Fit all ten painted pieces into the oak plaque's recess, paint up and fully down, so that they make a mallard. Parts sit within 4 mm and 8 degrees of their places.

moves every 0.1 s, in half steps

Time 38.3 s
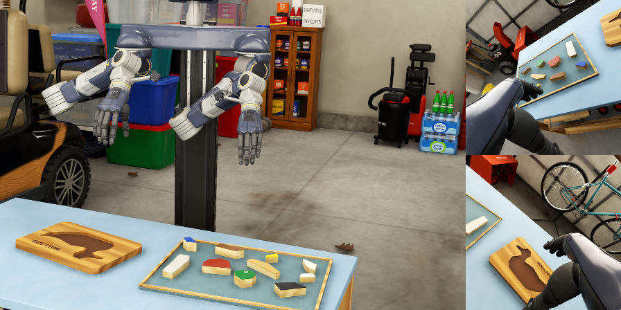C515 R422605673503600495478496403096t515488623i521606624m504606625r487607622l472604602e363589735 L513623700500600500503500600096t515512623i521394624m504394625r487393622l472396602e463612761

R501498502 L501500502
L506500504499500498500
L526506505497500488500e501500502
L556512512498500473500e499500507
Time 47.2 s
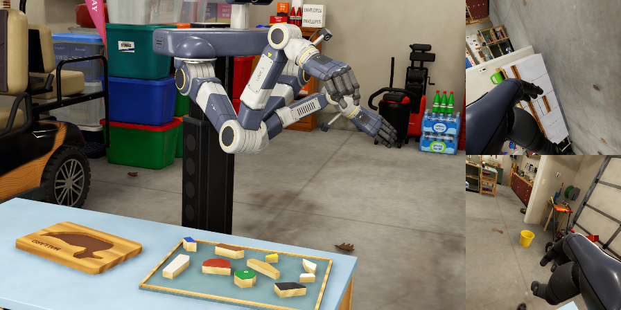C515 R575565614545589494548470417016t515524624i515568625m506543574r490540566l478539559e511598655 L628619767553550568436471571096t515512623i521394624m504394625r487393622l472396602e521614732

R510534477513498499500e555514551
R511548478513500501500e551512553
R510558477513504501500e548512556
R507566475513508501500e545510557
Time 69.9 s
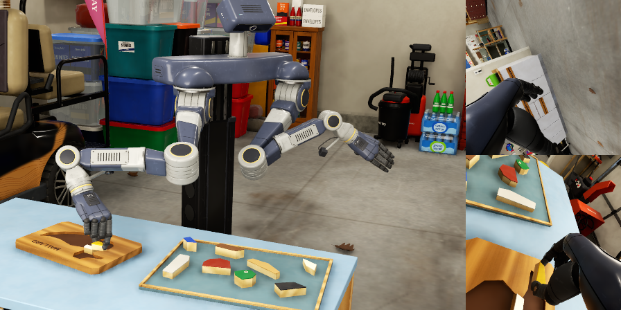C515 R419666623501600500570500429017t515524624i515568625m507546563r490543556l478542551e470613640 L628640767553550568436471571096t515512623i521394624m504394625r487393622l472396602e521637732

R483508505499488503500e476490499
hold
hold
hold
hold
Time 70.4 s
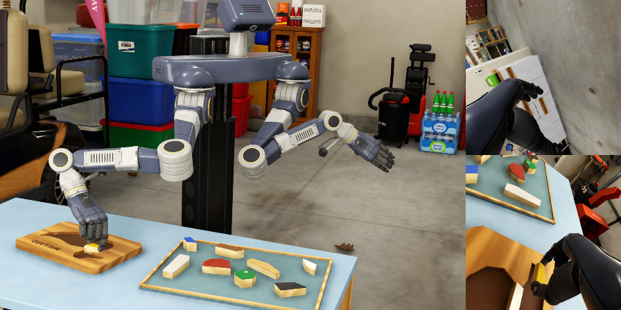C515 R415668624500600500576500435017t515524624i515568625m507546563r490543556l478542551e467612640 L628640767553550568436471571096t515512623i521394624m504394625r487393622l472396602e521636732

hold
R503498503
hold
hold
hold
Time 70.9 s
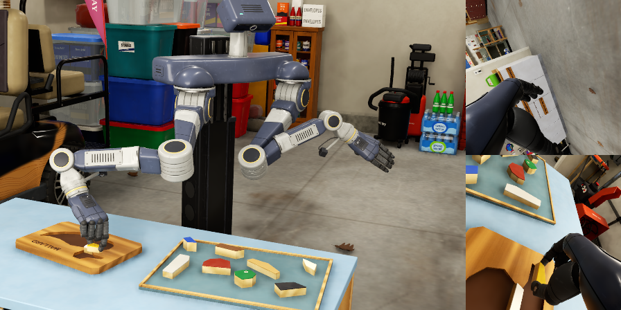C515 R416668624500600500576500434017t515524624i515568625m507546563r490543556l478542551e467612640 L628640767553550568436471571096t515512623i521394624m504394625r487393622l472396602e521636732

R500510500
R499522498499500498500
R500520500
R501512502
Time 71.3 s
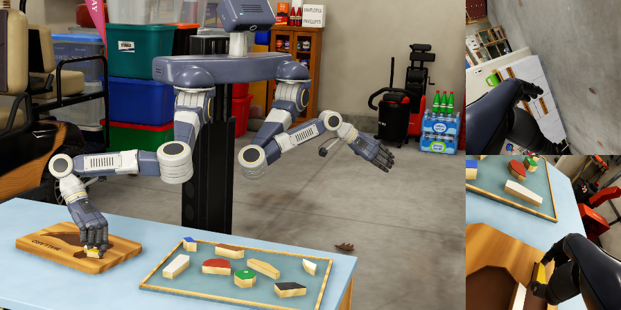C515 R416672623500600500576500435017t515524624i515568625m507546563r490543556l478542551e466613641 L628640767553550568436471571096t515512623i521394624m504394625r487393622l472396602e521636732

R504506500
R508502499
R508502499
R504502500500498500500
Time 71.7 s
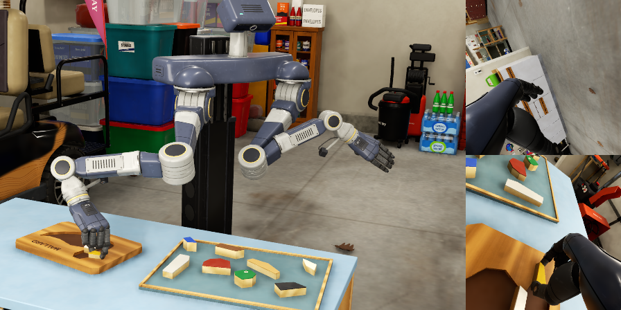C515 R417673623500600500576500435017t515524624i515568625m507546563r490543556l478542551e468614641 L628640767553550568436471571096t515512623i521394624m504394625r487393622l472396602e521636732

hold
hold
Rt500510498i501491498
Rt500503499i500497499
R501496502t500499500i500501500
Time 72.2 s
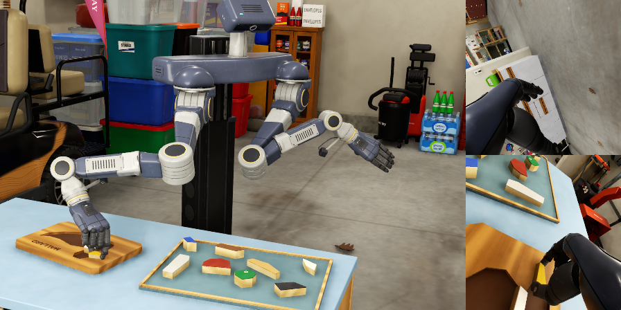C515 R417673623500600500576500435018t515523624i515568625m507546563r490543556l478542551e468614641 L628640767553550568436471571096t515512623i521394624m504394625r487393622l472396602e521636732

Rt500498500i500502500
R501490502t500497500i500503500
R503482501t500496500i500504500e502486495
R513472499500504500500t500491500i500510500m500499505r500500503l501498502e513472488
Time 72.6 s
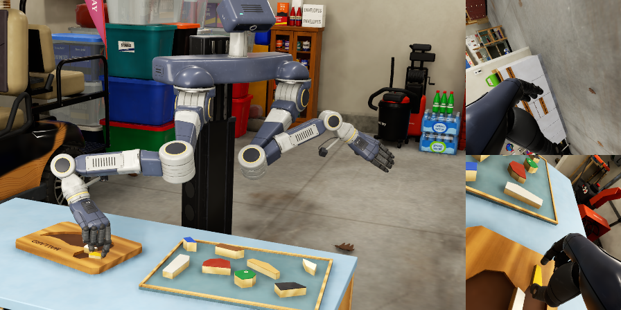C515 R418670622500600500576499435024t515520624i515572625m507545563r490543556l478542551e468613641 L628640767553550568436471571096t515512623i521394624m504394625r487393622l472396602e521636732

R526464496500506500500m500498507r500499504l500499503e528458484
R546462492500510500500i500507500m500498507r500498507l501498506e552444484
R566464486500514500500m500500506r500499504l500499504e568428486
R589472481500518500500m500500504r500501503e594434497
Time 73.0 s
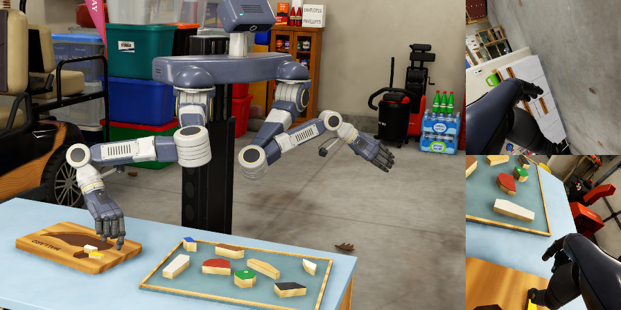C515 R429663620500600499570499428034t515513624i515581625m507544572r490541562l478539557e478601637 L628640767553550568436471571096t515512623i521394624m504394625r487393622l472396602e521637732

R609482476500520500500m500500503r500500502l500500502e617452513
R615490475500522500500r500500502e623466528
R615496475500524500500e620476542
R615498475502524499500r500500502l501500501e620490557
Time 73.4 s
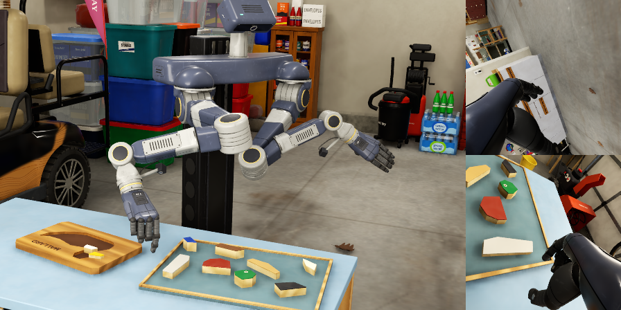C515 R455661614500600500556500417034t515512624i515581625m506543574r490541564l478539558e505592643 L628640767553550568436471571096t515512623i521394624m504394625r487393622l472396602e521637732

R615498475500522500500r500499501e616488569
R615498475500522500500r500499501l501500501e607478578
R614498473500522500500e596472584
R614498473500522500500e586472590
